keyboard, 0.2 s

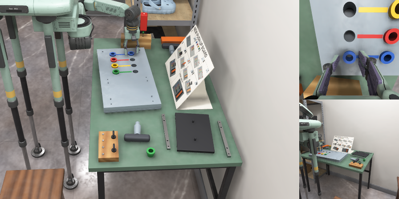R -39 1133 1799, 0 100 0, -98 0 -18, 54. Base. Camera 1197, 4 64 77, 100 -6 0

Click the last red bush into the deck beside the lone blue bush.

> d1 r6 z2
